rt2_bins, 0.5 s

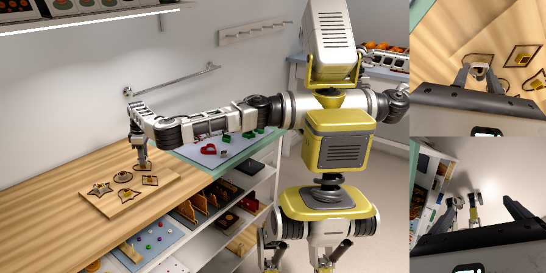R 336 -224 201, 0 0 -100, 0 -100 0, 110. L 198 638 56, 0 0 -100, -100 8 0, 38. Base. Camera -902 410 722, 88 -2 -47, -3 -100 -3

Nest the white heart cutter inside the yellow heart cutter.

0 128 128 128 128 128 128 0 128 128 113 128 127 129 179 128 128 128
